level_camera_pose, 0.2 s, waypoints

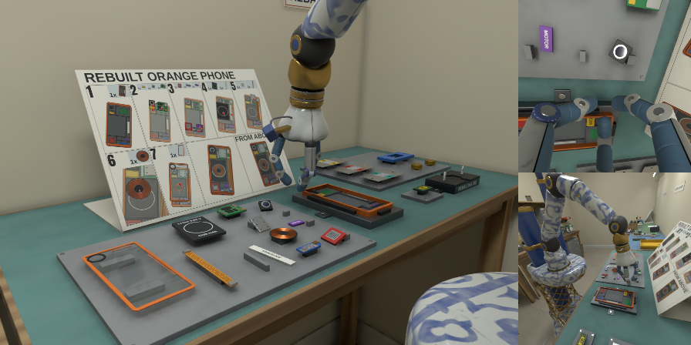R 75 212 740, -5 98 18, -26 -19 95, 21, tips 0 -18 147, 16 9 146, -16 9 146. Camera 265, 0 26 97, 100 0 0
R519553435495598518474481595021t500500500i500500500m500500500

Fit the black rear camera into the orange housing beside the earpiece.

R510553430490595530475468591021
